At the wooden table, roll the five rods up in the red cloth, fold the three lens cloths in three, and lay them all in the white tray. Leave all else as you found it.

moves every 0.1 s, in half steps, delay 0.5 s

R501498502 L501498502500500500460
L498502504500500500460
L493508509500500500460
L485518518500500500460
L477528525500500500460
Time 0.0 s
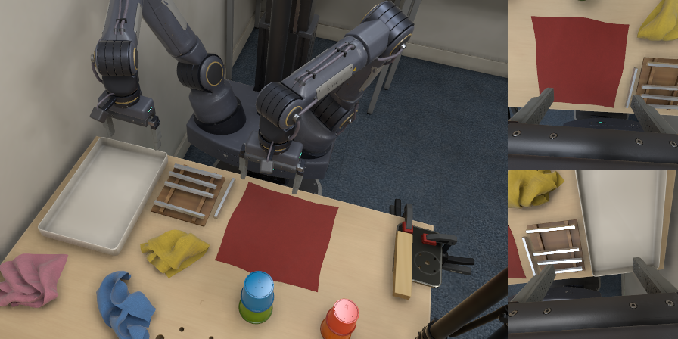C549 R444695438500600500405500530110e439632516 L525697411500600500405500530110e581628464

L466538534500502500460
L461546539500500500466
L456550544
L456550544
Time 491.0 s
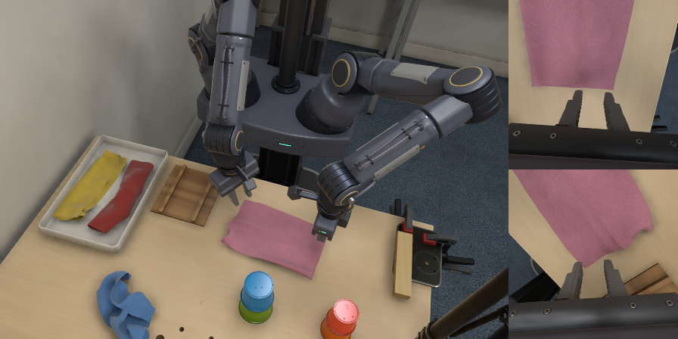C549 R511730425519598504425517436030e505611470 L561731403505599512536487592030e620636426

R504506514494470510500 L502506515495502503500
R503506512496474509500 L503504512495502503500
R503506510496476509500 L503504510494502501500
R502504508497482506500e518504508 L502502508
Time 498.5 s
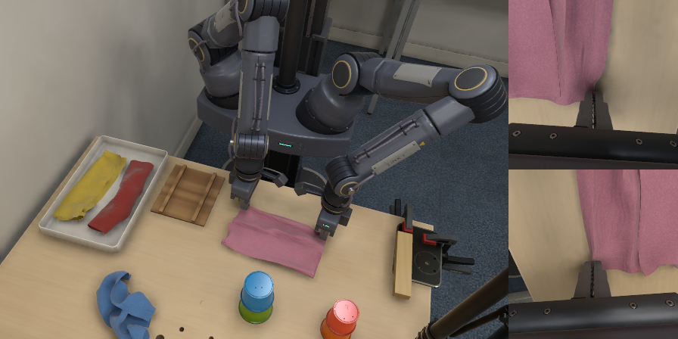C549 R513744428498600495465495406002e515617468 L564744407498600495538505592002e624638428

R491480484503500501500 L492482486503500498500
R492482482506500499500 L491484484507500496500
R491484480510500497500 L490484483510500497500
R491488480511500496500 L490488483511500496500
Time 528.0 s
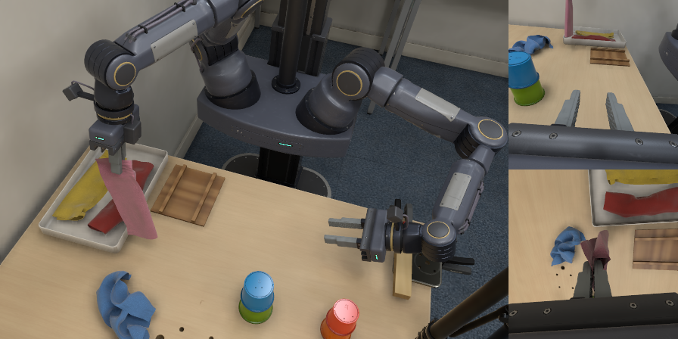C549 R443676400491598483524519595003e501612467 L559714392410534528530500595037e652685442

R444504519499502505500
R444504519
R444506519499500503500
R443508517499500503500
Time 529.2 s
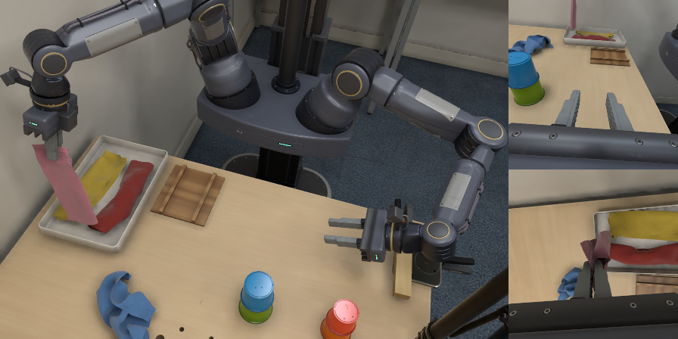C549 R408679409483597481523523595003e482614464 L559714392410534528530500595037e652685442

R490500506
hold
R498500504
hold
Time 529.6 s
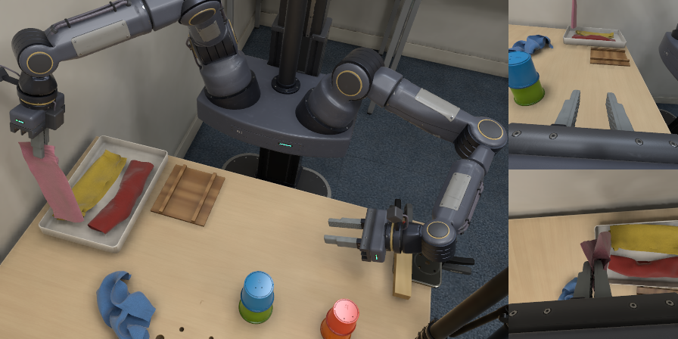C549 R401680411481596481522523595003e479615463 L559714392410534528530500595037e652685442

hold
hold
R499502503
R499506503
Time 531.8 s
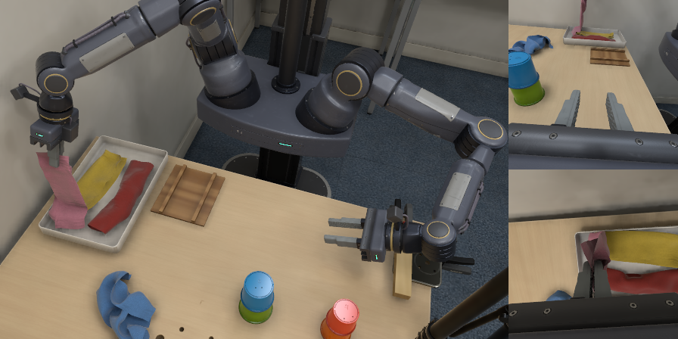C549 R403702423480596481523524594003e480614463 L559714392410534528530500595037e652685442

R509528532496504498500
R508526530
R510528529496504498500
R511528531496504498500
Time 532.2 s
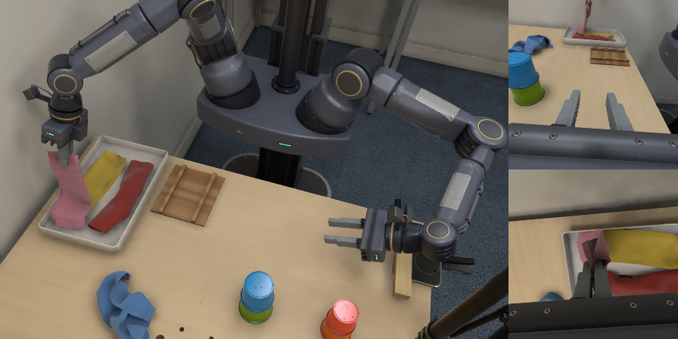C549 R405708429481596479525525594003e479612466 L559714392410534528530500595037e652685442

R511528531496504498500
R511528531498502497500
R511530531496504498500e482498508
R508528530496504498500
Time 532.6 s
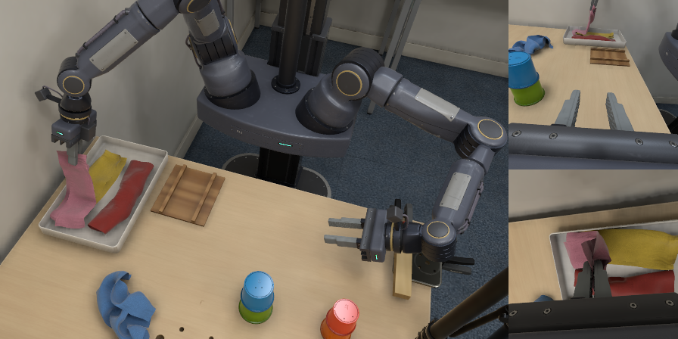C549 R407714435481596478527527592003e477611468 L559714392410534528530500595037e652685442

R510528529496504498500
R510526529
R511528531496502498500
R511528531496504498500
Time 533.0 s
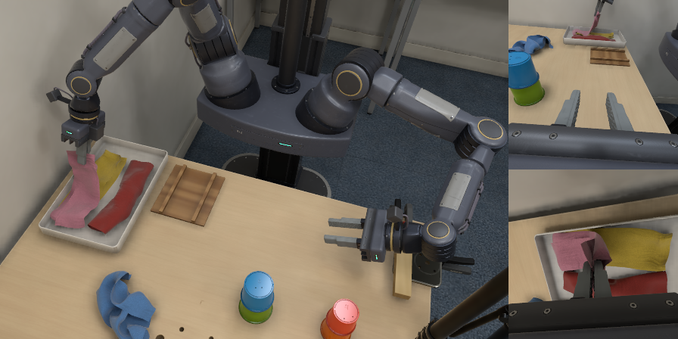C549 R409720441483595476530529591003e473609471 L559714392410534528530500595037e652686442

R511528531496504498500
R510528529496504498500
R509526527
R508524525498504497500
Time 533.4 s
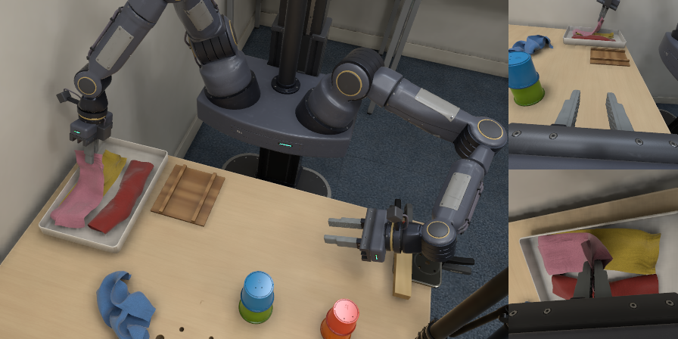C549 R411726446483595474532530590003e467608474 L559714392410534528530500595037e652686442

R508522521496504498500
R508520521496504498500
R507516519496502498500
R506514515496502498500
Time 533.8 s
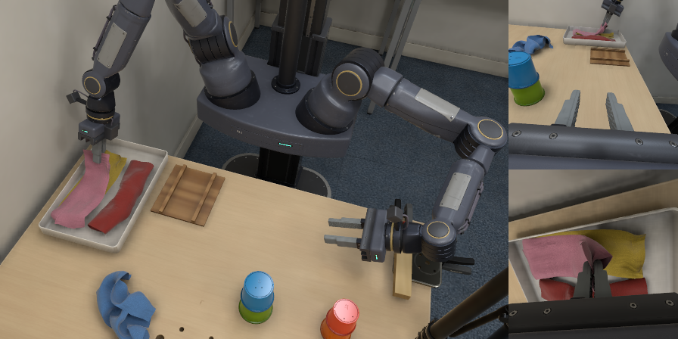C549 R414732452484595472535532588003e459608480 L559714392410534528530500595037e652686442

R505512513
R504510511497502499500
R502506508
R501504506499502498500
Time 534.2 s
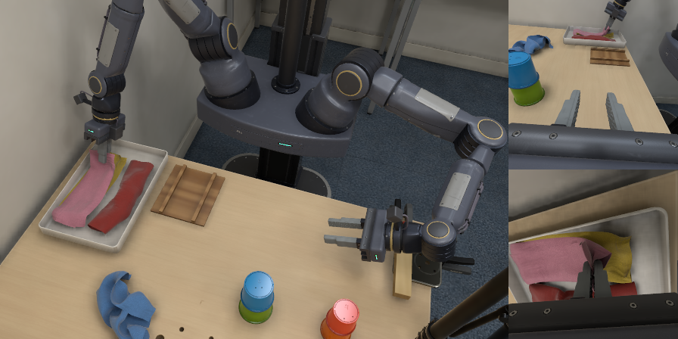C549 R415736456485594470538533586003e451608484 L559714392410534528530500595037e652686442

hold
hold
hold
hold
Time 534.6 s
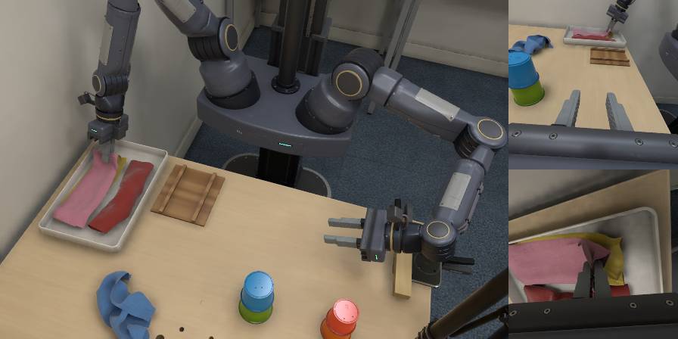C549 R416739458485594469539534585003e447609487 L559714392410534528530500595037e651686442

hold
R500502504500500500510
R502504508
R501504506
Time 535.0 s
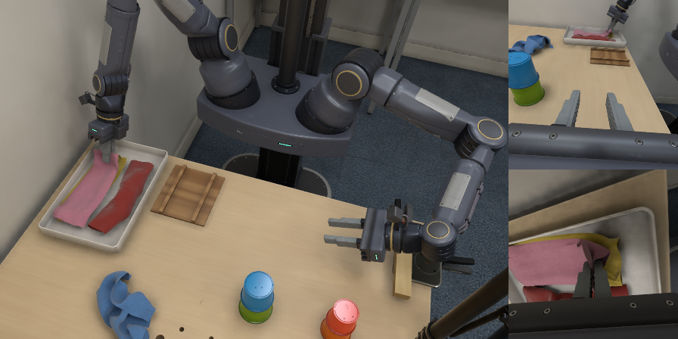C549 R416739458486594469540534585003e447609487 L559714392410534528530500595037e651686442

R500500504
R501496506
R503490510
R504486511
R506484515
R507480517
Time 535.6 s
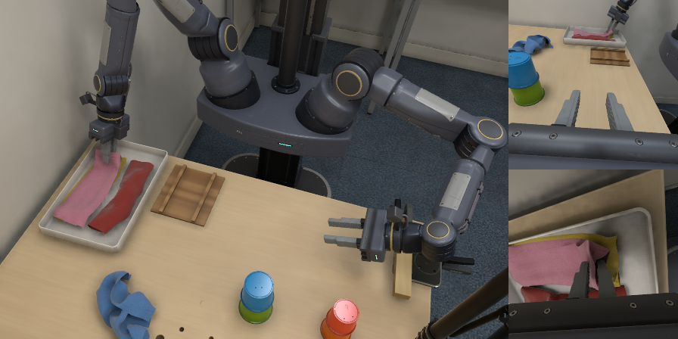C549 R416740459486594469540534585013e446610487 L559714392410534528530500595037e651686442

R507478519
R507478519
R507480519
hold
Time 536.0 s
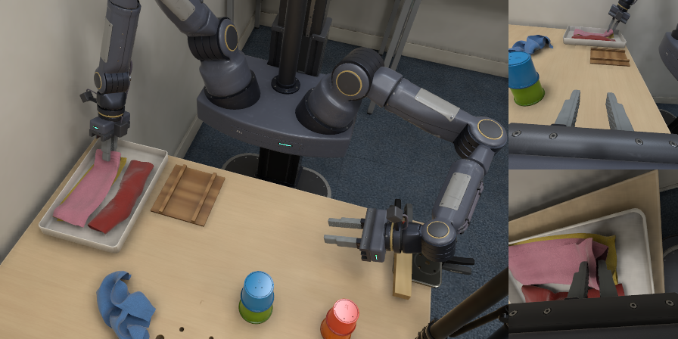C549 R417737461486594469540534585013e448608490 L559714392410534528530500595037e651686442

hold
hold
hold
hold
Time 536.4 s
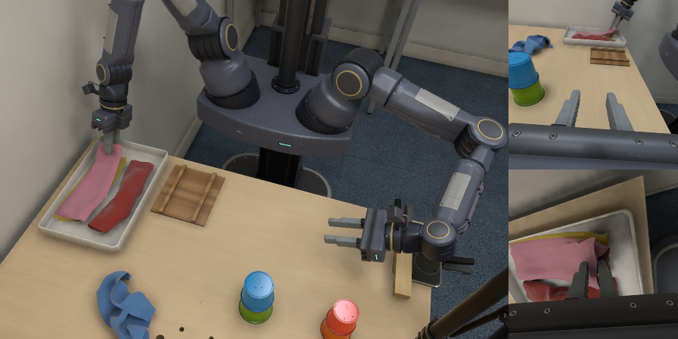C549 R418733464486594469540534585013e451604495 L559714392410534528530500595037e651686442

R501502502503500498513
R501504502507500496500
R500508500513500495500
R497514499517500493500
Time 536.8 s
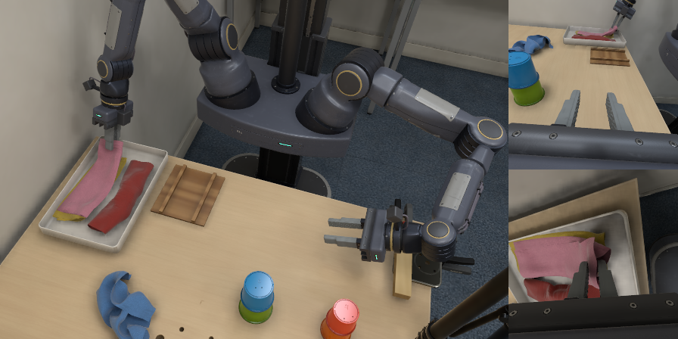C549 R419732465486594469540534585013e451604496 L559714392410534528530500595037e651686442

R499516498518500492500
R497518499518500492500
R497518499518500492500
R497518499518500492500
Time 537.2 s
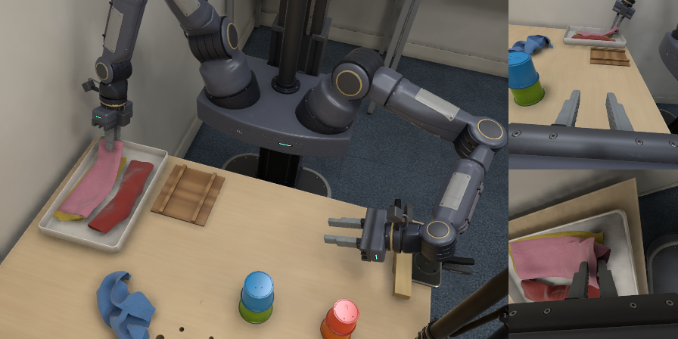C549 R419733465488596474541529587018e454605489 L559714392410534528530500595037e651686442

R499518498517500493500
R499518498517500493500
R500516500518500492500
R500514500518500492500
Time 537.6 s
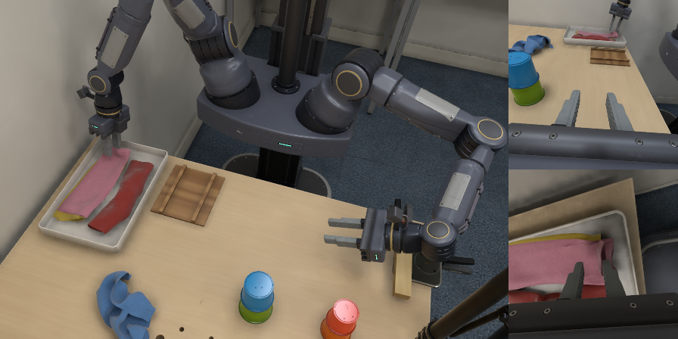C549 R418737464494599487542514589026e461611473 L559714392410534528530500595037e651685442

R500510500514500492500
R498506501509500495500
hold
R499500503502500499500
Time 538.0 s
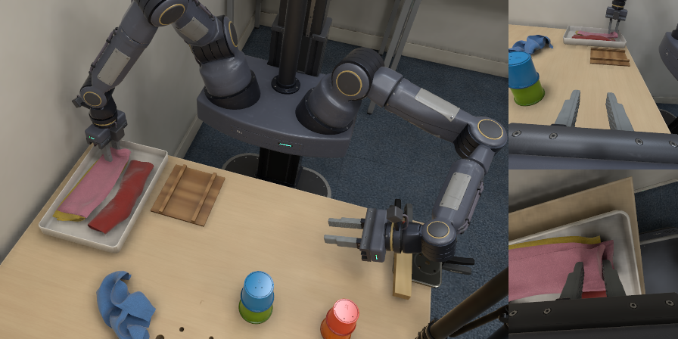C549 R418741464500600500543500590026e465619462 L559714392410534528530500595037e652685442

hold
R498500501
hold
hold
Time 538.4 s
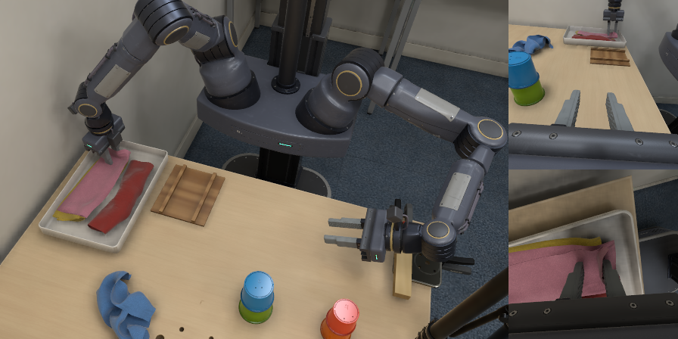C549 R418742463503600507543492590026e466624457 L559714392410534528530500595037e652685442

R500502500
R500504500
R499506503
R499506503
R499506503
R500504500
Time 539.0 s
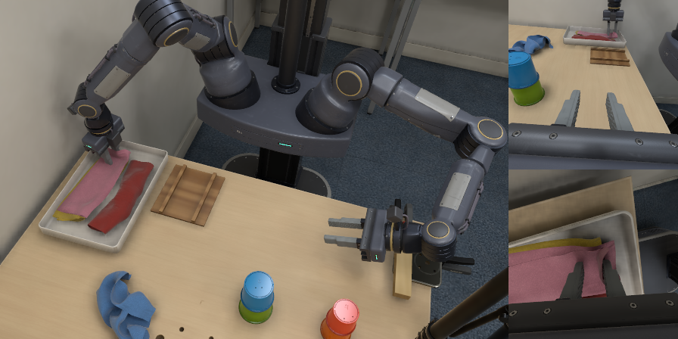C549 R418742463504600508543491590026e466624457 L559714392410534528530500595037e652686442

R501504502
R499500503
hold
hold
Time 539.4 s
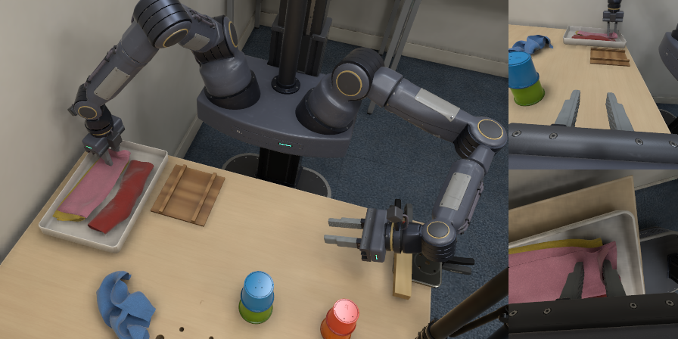C549 R418743463504600508543492590026e465625456 L559714392410534528530500595037e652686442

hold
hold
hold
R504496507515500494515
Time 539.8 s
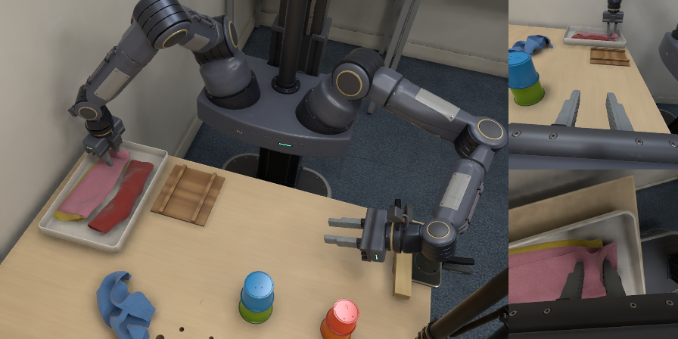C549 R418744463504600508543492590026e465625457 L559714392410534528530500595037e652686442

R505490513525502488500
R503492510522502490500
R501496506
hold
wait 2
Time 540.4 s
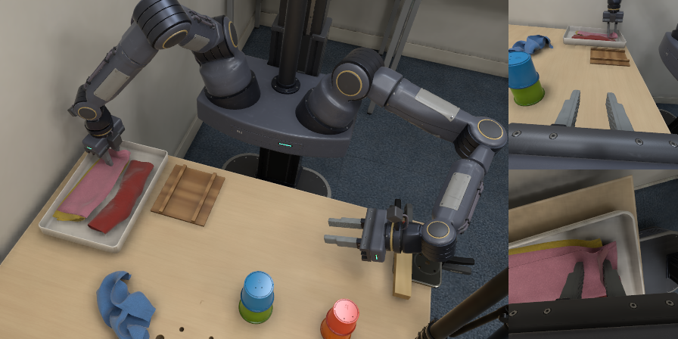C549 R419743464506599514542485589026e468628453 L559714392410534528530500595037e652686442

hold
hold
hold
hold
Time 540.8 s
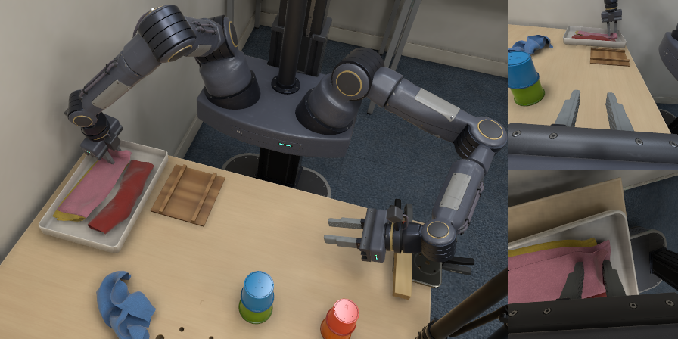C549 R419742465510597521542477588026e468630452 L559714392410534528530500595037e652685442

hold
R498502501
hold
hold
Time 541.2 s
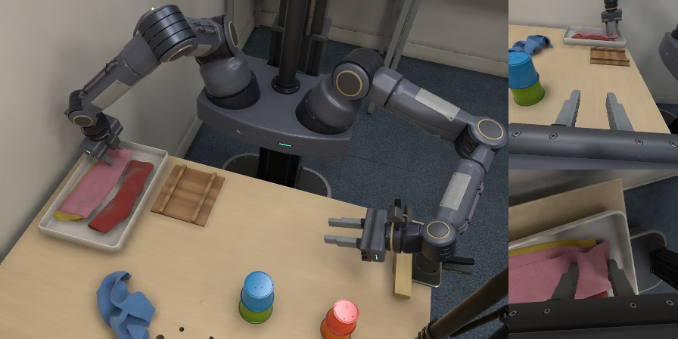C549 R419742465510597520542477588040e468630452 L559714392410534528530500595037e652685442

hold
R501494506512498493515
R503488512525498488500
R502490511522498490500
R501496506
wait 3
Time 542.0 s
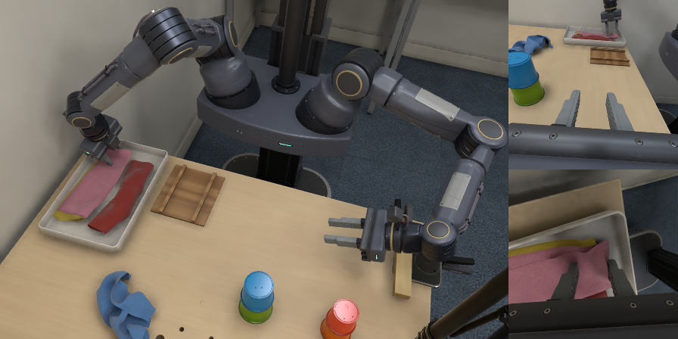C549 R419741466515594531540466585049e469633450 L559714392410534528530500595037e652686442

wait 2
R501494506515502494513
R502486508528502488500
R501490506523502491500
hold
R499500503
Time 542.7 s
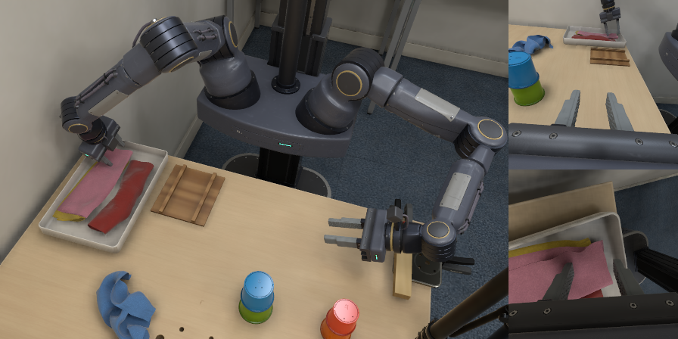C549 R419741466515593532539464585055e469634449 L559714392410534528530500595037e652685442

hold
hold
hold
hold
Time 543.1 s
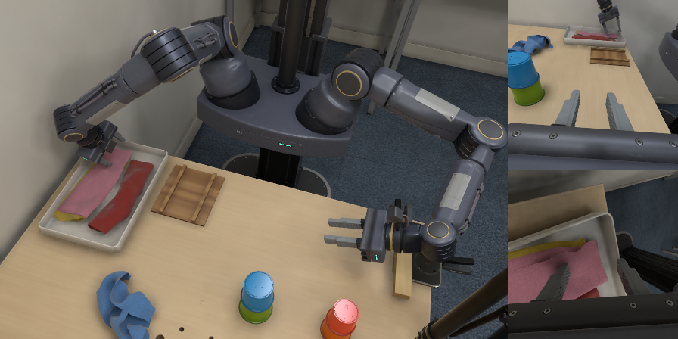C549 R420739467520587544538452579068e469639446 L559714392410534528530500595037e652685442

R500492500
R499482498
R499476498
R499474498
R497476499
R497476499
R499476498499500498500e506494503
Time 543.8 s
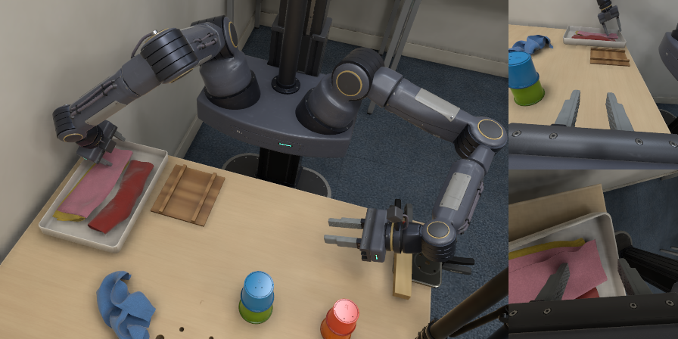C549 R420738467520588544538452579068e469638447 L559714392410534528530500595037e652686442

R499476498
hold
R499494503
hold
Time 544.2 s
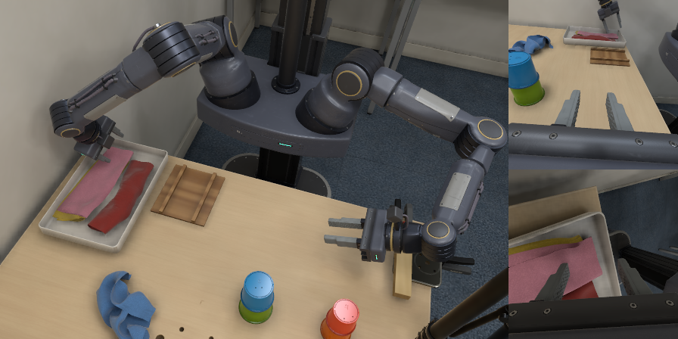C549 R419733466520588544538452579068e470635448 L559714392410534528530500595037e652686442

hold
R501496497498500501462
R501492495497498502500
R503486489494498501500
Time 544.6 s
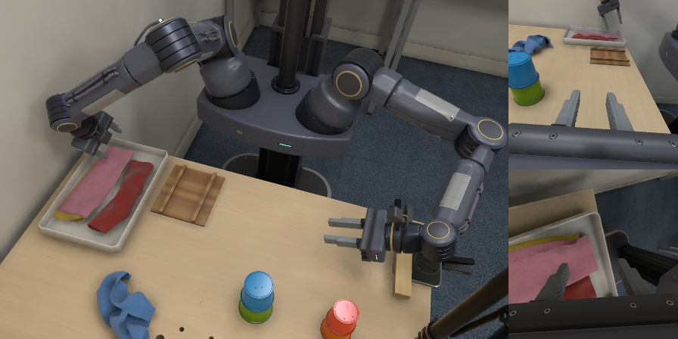C549 R419729466521588543538452579068e471634448 L559714392410534528530500595037e652686442

R506480483490498503500
R509474476489498504500
R511470471487498505500
R510468462485498506500
R514468452485496506500
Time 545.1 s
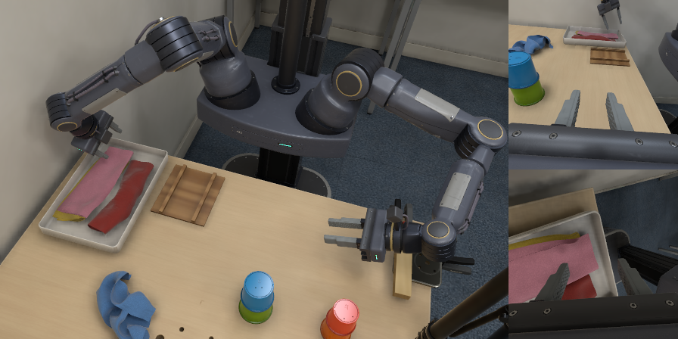C549 R420728465520588542538453580067e473632449 L559714392410534528530500595037e652686442

R517470446487496505500
R518474440486498504500
R518482436486498504500
R521488432487498505500e527498498
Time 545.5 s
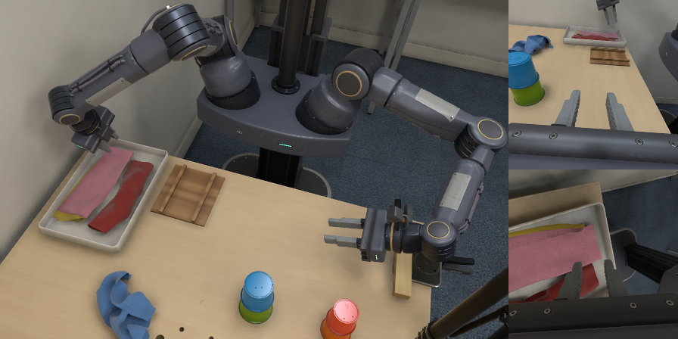C549 R422723459516592535538462584030e477626453 L559714392410534528530500595037e652686442

R521494432487498505500e526504494
R521496432485496506500e523504496
R522498434484496505500e520504498
R522498434484498505500
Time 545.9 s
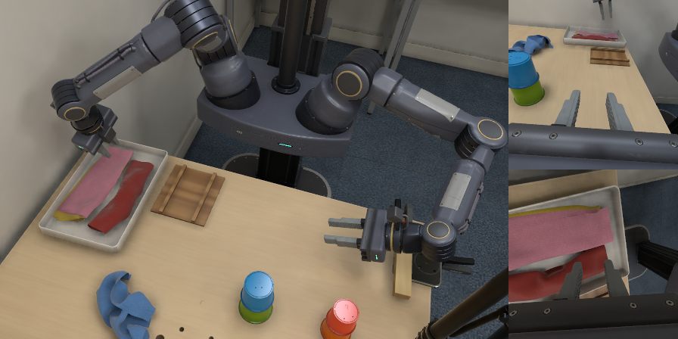C549 R425717447512596526538472588030e483622456 L559714392410534528530500595037e652686442

R519498433487498505500
R521498432487496505500
R521500432484496505500
R521500432484498505500
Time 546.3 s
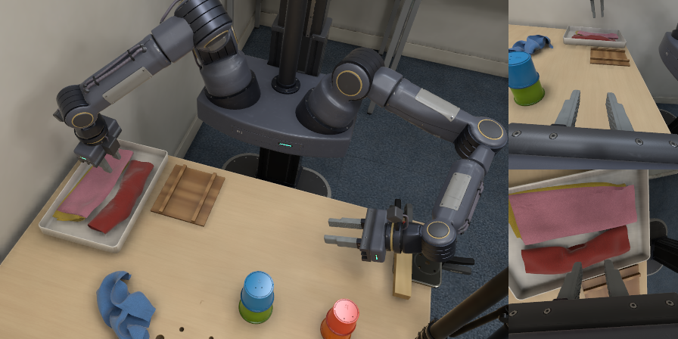C549 R430716432507598516536482591030e488623455 L559714392410534528530500595037e652686442

R518502432485498506500
R518504432485498506500
R515508435485496506500
R515510438484496505500e510522485
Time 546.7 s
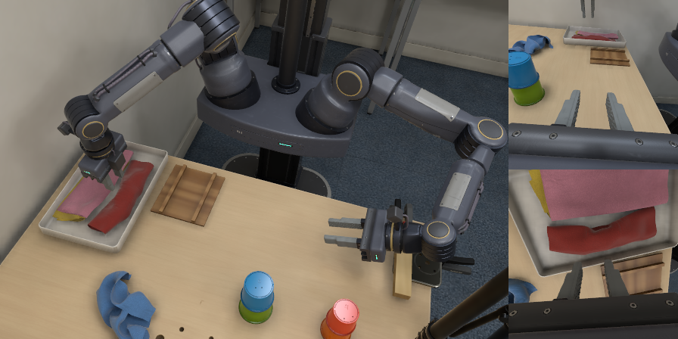C549 R434715418504600507535492593030e491624454 L559714392410534528530500595037e652685442

R512510445486498504500
R509508448486498504500
R509508455485498506500
R508508463485498506500
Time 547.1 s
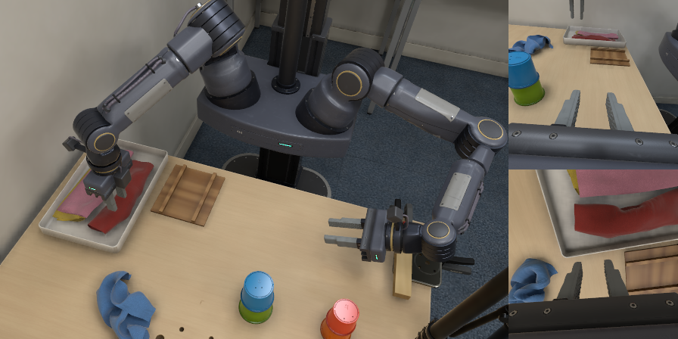C549 R438716404499600497534503594030e493627452 L559714392410534528530500595037e652685442

R508506470487498505500
R503504477490498503500
R502504483492498502500
R501502490
